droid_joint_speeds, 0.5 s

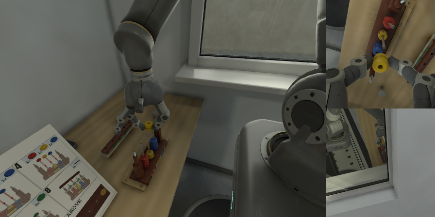R joints 64 23 57 133 -43 45 -16, 431 -82 171, 0 0 -100, 94 35 0, 23, tips 0 -25 176, 30 100 173, 0 22 178, -30 109 169. Torso joints 721. Base. Camera 216 230 511, 36 -72 -59, -91 -42 -5

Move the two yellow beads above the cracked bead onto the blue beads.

[-0.01, 0.07, -0.11, -0.02, -0.07, -0.05, -0.01, 0.94, 0.000, 0.000, 0.000, 0.000, 0.000, 0.000, 0.000, 0.000, 0.000, 0.000, 0.000, 0.000, 0.000, 0.000, 0.000, 0.000]
